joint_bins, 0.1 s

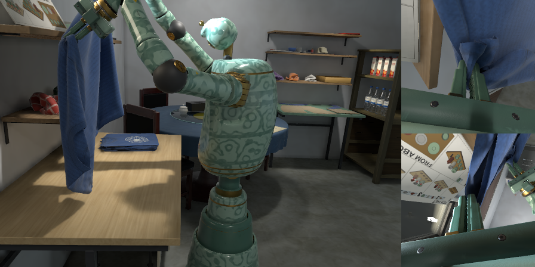R joints 135 -3 -48 25 121 -94 -19, 548 34 1620, 51 75 -42, -81 26 -52, 2. L joints 105 50 -49 92 108 -122 -17, 562 344 1415, 77 -1 -64, -64 -1 -77, 7. Torso joints 390. Base. Camera 210 1304 1397, -5 -96 -26, -100 4 5

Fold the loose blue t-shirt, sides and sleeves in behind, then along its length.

128 128 128 128 128 128 128 1 128 128 128 128 128 128 128 13 128 128 128 128
